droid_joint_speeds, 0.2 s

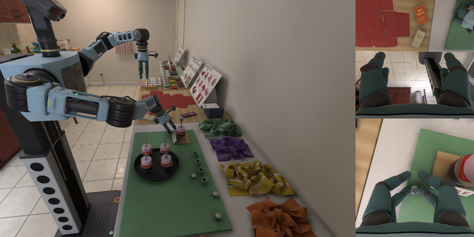R joints 74 4 -100 75 -132 62 -20, 550 75 898, 48 13 -87, 25 -97 -1, 11, tips 19 -14 129, 19 13 129, -19 16 130, -19 -16 131. L joints 143 68 -124 114 113 -98 131, 402 305 1169, 0 0 -100, 0 -100 0, 112, tips 19 66 131, 19 -66 131, -19 -66 131, -19 66 131. Torso joints 761. Base. Camera 455 -787 1444, 13 87 -48, 99 -14 2

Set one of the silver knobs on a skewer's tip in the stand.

[0.01, 0.00, 0.00, 0.01, 0.00, 0.01, 0.00, 1.00, 0.000, 0.009, -0.002, 0.000, -0.014, -0.005, 0.000, -0.013, -0.007, 0.000, 0.011, -0.005, 0.00, 0.00, 0.00, 0.00, 0.00, 0.00, 0.00, 0.00, 0.000, 0.000, 0.000, 0.000, 0.000, 0.000, 0.000, 0.000, 0.000, 0.000, 0.000, 0.000, 0.000, 0.000, 0.000, 0.00]
